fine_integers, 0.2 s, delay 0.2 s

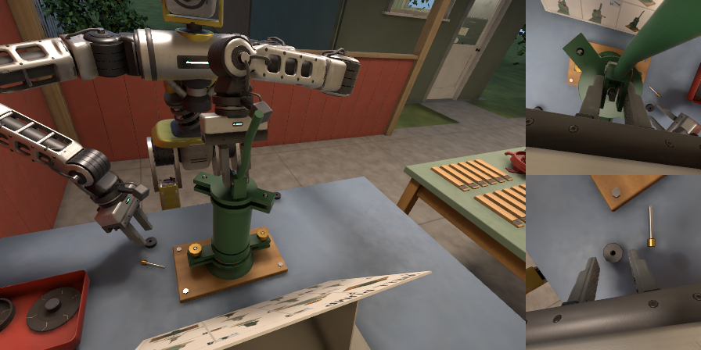R 351 -198 45, 13 35 -93, 94 -35 0, 40. L 470 -6 272, 27 0 -96, -1 -100 0, 26. Base. Camera 846 -137 570, -73 36 -58, 37 92 11
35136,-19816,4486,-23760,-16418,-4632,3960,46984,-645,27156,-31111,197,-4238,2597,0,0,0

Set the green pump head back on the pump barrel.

35092,-19818,4525,-23761,-16423,-4646,3960,46850,-683,26427,-31111,193,-4307,1556,-1,-1,-1
